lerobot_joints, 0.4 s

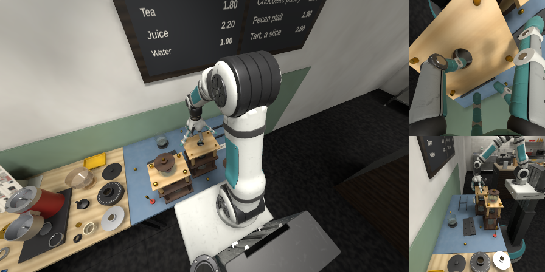R joints 3 14 121 0 46 -3, 492 -21 321, -3 1 -100, 100 -1 -3, 76, tips 0 -46 146, 109 -36 132, 27 37 146, -26 37 146, -108 -35 133. Torso joints 852. Base. Head -25 52. Camera 10 155 972, 56 -26 -79, -42 -91 0
{"j1.pos": 3.1, "j2.pos": 14.4, "j3.pos": 120.7, "j4.pos": 0.4, "j5.pos": 46.4, "j6.pos": -2.8, "grip.pos": 48, "thumb_x.pos": 0.0, "thumb_y.pos": -46.2, "thumb_z.pos": 146.2, "index_x.pos": 109.3, "index_y.pos": -35.7, "index_z.pos": 132.4, "middle_x.pos": 26.6, "middle_y.pos": 37.2, "middle_z.pos": 146.4, "ring_x.pos": -26.4, "ring_y.pos": 37.0, "ring_z.pos": 146.2, "little_x.pos": -108.1, "little_y.pos": -35.1, "little_z.pos": 133.4, "t1.pos": 852.4, "forward.pos": 0.0, "left.pos": 0.0, "turn_left.pos": 0.0, "pan.pos": -25.0, "tilt.pos": 52.0}

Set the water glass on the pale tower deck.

{"j1.pos": 3.1, "j2.pos": 14.0, "j3.pos": 120.3, "j4.pos": 0.4, "j5.pos": 47.3, "j6.pos": -2.7, "grip.pos": 48, "thumb_x.pos": 0.0, "thumb_y.pos": -46.2, "thumb_z.pos": 146.2, "index_x.pos": 111.3, "index_y.pos": -36.7, "index_z.pos": 130.4, "middle_x.pos": 26.9, "middle_y.pos": 37.4, "middle_z.pos": 146.4, "ring_x.pos": -26.7, "ring_y.pos": 37.3, "ring_z.pos": 146.3, "little_x.pos": -112.1, "little_y.pos": -36.4, "little_z.pos": 129.3, "t1.pos": 852.4, "forward.pos": 0.0, "left.pos": 0.2, "turn_left.pos": 0.0, "pan.pos": -25.0, "tilt.pos": 51.9}
